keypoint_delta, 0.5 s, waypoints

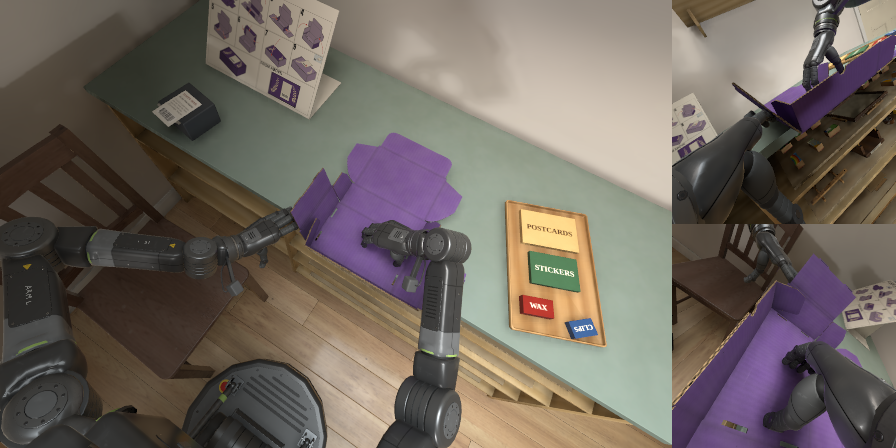R 156 785 268, 0 100 1, -81 -1 58, 79, tips 15 0 124, 21 93 125, 4 95 125, -13 94 122, -28 95 107. L -90 804 294, 46 87 16, -68 47 -57, 96, tips 16 36 107, 23 -131 107, 4 -131 108, -13 -131 104, -30 -124 85. Base. Camera 1602, 5 91 40, 100 -5 0

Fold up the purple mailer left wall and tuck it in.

R500514501504498493496501498t499501500i500500500m499510500r500499500l500500500 L481557470544489572500434560t499500500i500501500r500501501l500499499 B500500500
